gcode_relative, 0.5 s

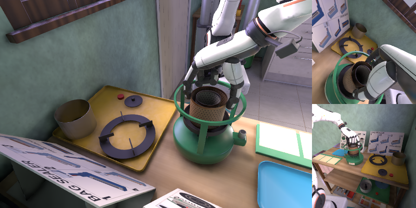R 599 -67 198, 0 1 -100, -27 -96 -1, 67, tips 21 8 177, 22 127 178, 9 64 89, -14 61 79, -31 59 72. Base. Camera 1012 -121 527, -73 -19 -65, -19 98 -6

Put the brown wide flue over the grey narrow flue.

G91 G1 X0.3 Y-9.9 Z50.8 A-0.1 B0.1 C1.0 S72.3
M100 (thumb) 0.2 -13.0 -0.1
M100 (index) -0.7 12.0 -0.1
